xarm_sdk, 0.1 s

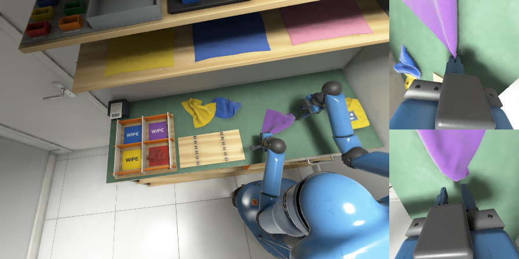R 523 -106 88, 0 16 -99, 100 7 1, 36. L 423 136 35, 47 0 -88, -88 1 -47, 2. Base. Camera 112 444 1044, 39 6 -92, -11 -99 -11
right.set_servo_cartesian([523.2, -106.0, 87.5, 179.6, -9.4, 94.0])
right.set_gripper_position(324)
left.set_servo_cartesian([422.9, 135.7, 35.0, -151.7, 0.1, -90.4])
left.set_gripper_position(22)
base.move(0.0, 0.0, 0.0)

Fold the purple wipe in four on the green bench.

right.set_servo_cartesian([536.6, -85.4, 85.2, 179.5, -7.9, 102.8])
right.set_gripper_position(297)
left.set_servo_cartesian([422.9, 135.8, 35.0, -151.8, 0.1, -90.4])
left.set_gripper_position(0)
base.move(0.0, -0.1, 0.0)
